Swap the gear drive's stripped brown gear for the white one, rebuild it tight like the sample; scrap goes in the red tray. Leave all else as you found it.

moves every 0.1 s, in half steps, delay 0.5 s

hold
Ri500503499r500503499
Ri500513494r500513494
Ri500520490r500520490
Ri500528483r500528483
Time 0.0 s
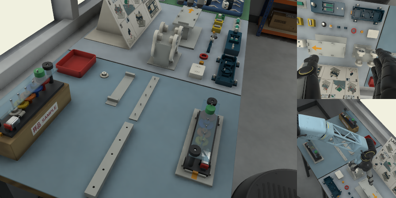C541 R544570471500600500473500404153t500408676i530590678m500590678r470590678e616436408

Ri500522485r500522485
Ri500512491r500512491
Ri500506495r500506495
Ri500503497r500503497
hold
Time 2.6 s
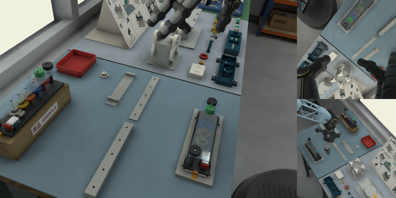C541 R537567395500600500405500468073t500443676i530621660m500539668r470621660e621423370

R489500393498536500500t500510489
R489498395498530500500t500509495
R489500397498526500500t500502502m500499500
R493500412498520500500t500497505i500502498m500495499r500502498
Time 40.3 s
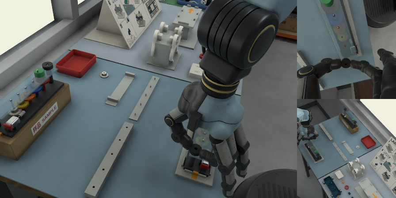C541 R532608334500600500581500442019t500476657i530594676m500518659r470595676e603462385

hold
hold
R500500500500500500500
R500496500
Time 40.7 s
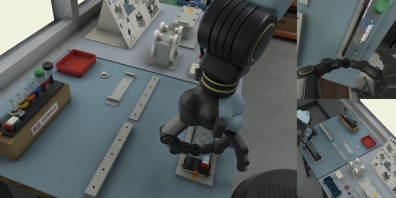C541 R533608335500600500599500511019t500476657i530594676m500519659r470595676e600467396

R500490500e498492502
R500488500e498488502
hold
hold
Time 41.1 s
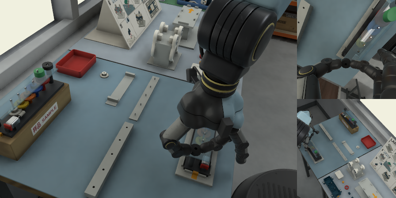C541 R533608335500600500598500522019t500476657i530594676m500519659r470595676e600468398

hold
hold
R494488501500502500500t500506498m500490496
R482478500500504500500t500505499m500492497
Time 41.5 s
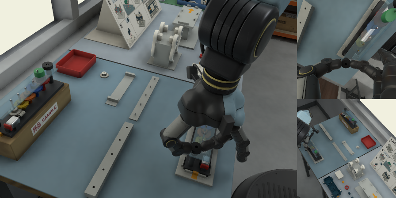C541 R532606335500600500598500522019t500476657i530594676m500519659r470595676e600467398

R456480501502512500500t500504499m500494498
R432490499502518498500t500503499m500495498
R411498499500526498500i500502499r500501499
R401500500500534498500i500504498m500496498r500503498
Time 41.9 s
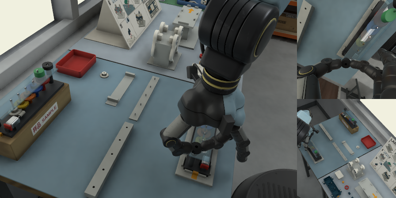C541 R532606335500600500598500522019t500476657i530594676m500519659r470595676e600467398

R398502501500538498500t500502499i500506497r500506497
R397508499500538498500i500507497r500507497
R401518500500536500500i500507497r500507497
R407526500500532500500i500506497r500506497
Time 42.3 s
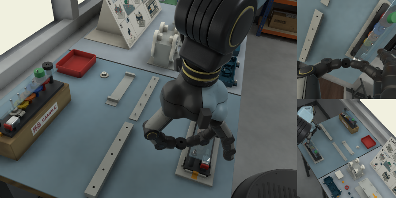C541 R522603334501600500599499512020t500476658i530594676m500519660r470595676e596469397

R430538499500524500500i500504497r500505497
R452548499500518502500i500504497m500496498r500504497
R476548499500510502500r500503498
R492542501500504502500i500503498r500503498
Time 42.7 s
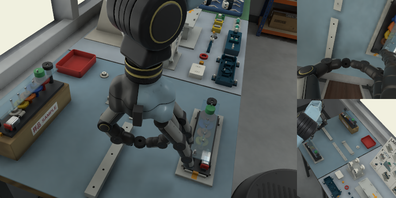C541 R500604334504600499599496485021t500476658i530601673m500519660r470601673e583478394

R500526502
Ri500502499
hold
hold
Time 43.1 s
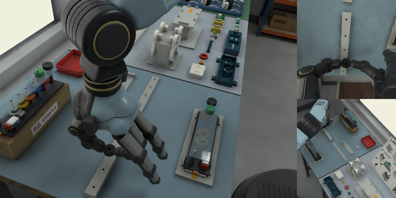C541 R486612334505600498595495468021t500476658i530607670m500519660r470607670e572489390

R500510500
R500520500t500501500m500497499
R500518500m500499500
Rt500499500m500501500
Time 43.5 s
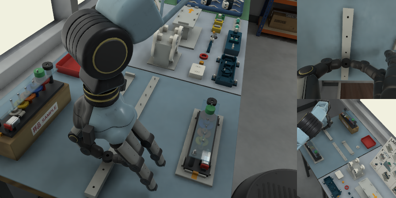C541 R486617334504600498594496467021t500476658i530609668m500519660r470609669e570492389

hold
Rt500499500m500501500
Rt500498500
Rt500496500m500503500
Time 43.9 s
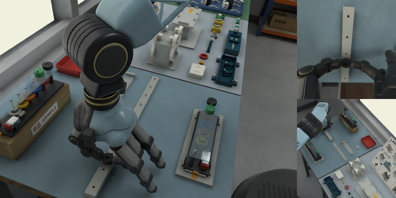C541 R486620334504600498594496468021t500476658i530610668m500520660r470609669e569493389

Rt500494500i500505497m500506500r500505497
Rt500496500i500510493r500510493
Rt500499500i500511492r500512491
Ri500509493r500510492
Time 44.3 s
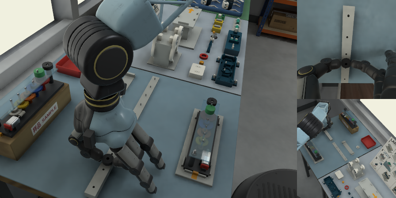C541 R486620334504600498594496468024t500475658i530610668m500521660r470609669e569493389

Ri500506495
Rr500504497
Ri500502498
hold
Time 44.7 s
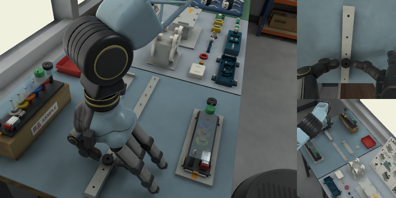C541 R486620334504600498594496468033t500470658i530616664m500526661r470616664e569493389

hold
R500474500500506500500
R504446502500514500500
R517428508500538500500
R532428517500564500500
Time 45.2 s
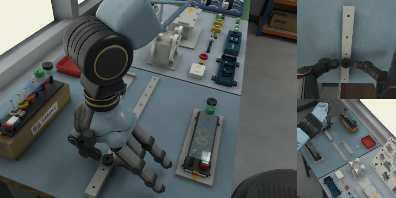C541 R486620334504600498594496468033t500471658i530624657m500527661r470625657e569493389

R549438527500584500500
R562454534500596500500e573424490
R566470537500600498500e573432486
R566482539498600498500
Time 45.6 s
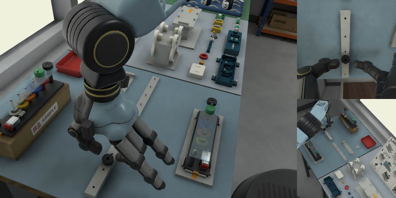C541 R487613335504600498592496460033t500471658i530625657m500527661r470625657e571490389

R566490535498600498500
R564494533500602498500
R562496534500602498500
R562498534500600500500
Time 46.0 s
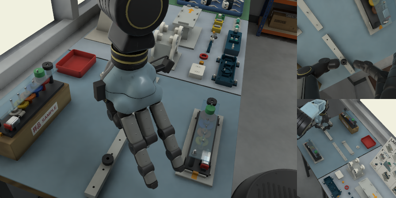C541 R498601341501600497550497413033t500471658i530625657m500527661r470625657e585474386

R564498535500600500500
R564498533500602498500
R568500533500602498500
R570500537500600500500
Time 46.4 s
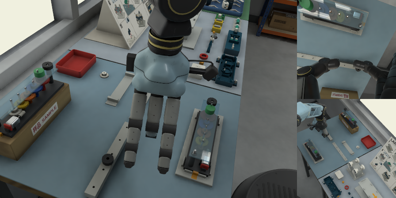C541 R511599348499600496477496403033t500471658i530625657m500527661r470625657e599462380

R574500538500598500500
R579500542500594498500
R570504539500580498500
R551512529500554500500
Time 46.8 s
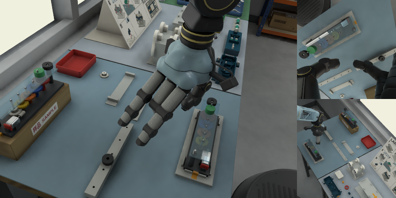C541 R524599355496600498416495445033t500471658i530625657m500527661r470625657e611453372

R530516517500530500500
R513510507500512498500
hold
hold
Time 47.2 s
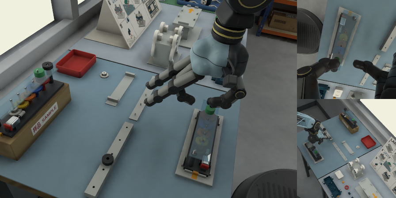C541 R540599364496600500401496513033t500471658i530625657m500527661r470625657e623448366

R500500500
R500506500
R500520500
R500532500
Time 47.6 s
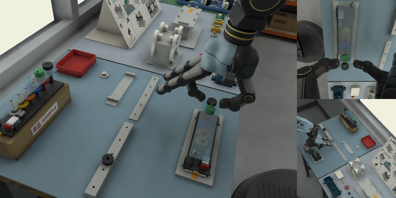C541 R546601367496600501406496533033t500471658i530625657m500527661r470625657e627446365

R500534500
R502526500
hold
R500502500
hold
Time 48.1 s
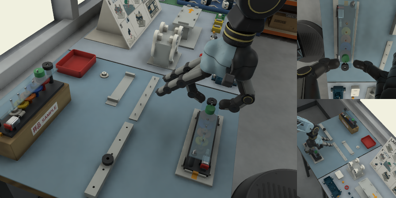C541 R546603367496600501406496533033t500471658i530625657m500527661r470625657e625447365

Rt500503500m500496499
Rt500505500m500494499
hold
Rt500504500m500495500
